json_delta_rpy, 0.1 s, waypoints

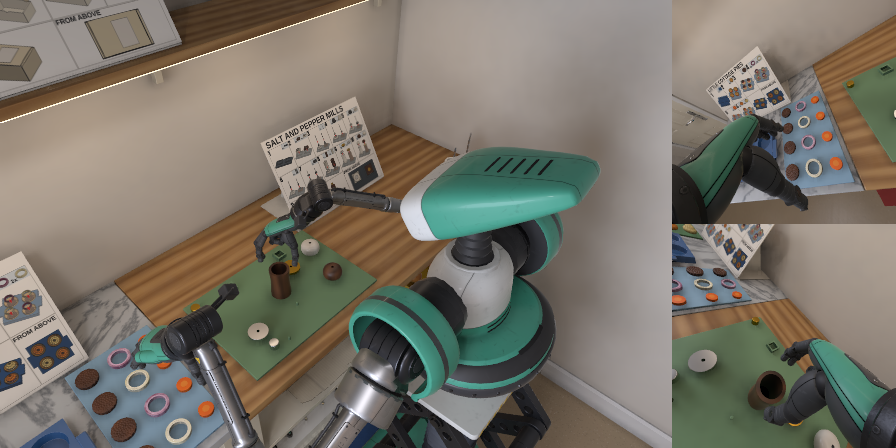R 509 94 128, -11 18 -98, 87 50 -1, 75, tips 15 2 125, 23 91 126, 6 92 126, -10 40 66, -21 39 59. L 342 480 239, 0 0 -100, -96 -26 0, 96, tips 15 12 123, 21 -106 124, 4 -106 125, -13 -107 122, -28 -104 102. Base. Camera -231 654 1037, 52 -55 -65, -73 -69 0

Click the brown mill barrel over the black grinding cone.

{"right": {"position": {"x": -3.5, "y": 4.3, "z": -18.7}, "thumb": {"thumb_x": 0.1, "thumb_y": 0.1, "thumb_z": 0.0}, "index": {"index_x": 0.0, "index_y": 0.2, "index_z": 0.0}, "middle": {"middle_x": 0.0, "middle_y": 0.2, "middle_z": 0.0}, "ring": {"ring_x": -0.1, "ring_y": 0.3, "ring_z": -0.7}, "little": {"little_x": 0.6, "little_y": -0.1, "little_z": -0.8}}, "left": {"position": {"x": 0.2, "y": -0.4, "z": 0.4}, "rotation": {"roll": -0.2, "pitch": 0.3, "yaw": -0.2}}, "base": {"forward": 0.0, "left": -0.7, "turn_left": 0.0}}
